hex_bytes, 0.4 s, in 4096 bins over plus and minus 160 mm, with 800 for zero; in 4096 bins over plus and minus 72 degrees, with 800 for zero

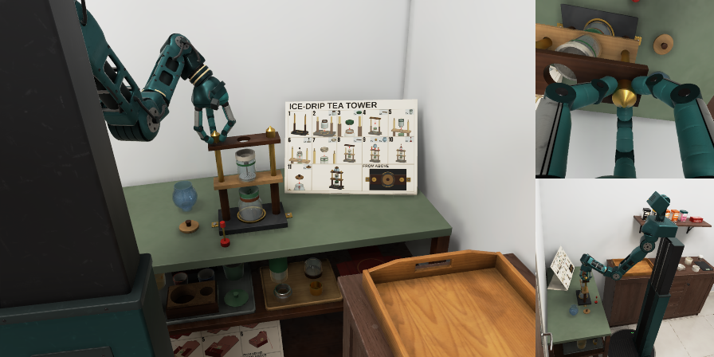R -174 459 1109, 1 100 0, -97 1 25, 19, tips 0 -18 152, 15 9 151, -16 9 152. Base. Camera 743, -3 47 88, 100 7 0

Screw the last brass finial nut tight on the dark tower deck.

7F58058007F37FF7DADEA80073F8538DA87987D702891891800800800
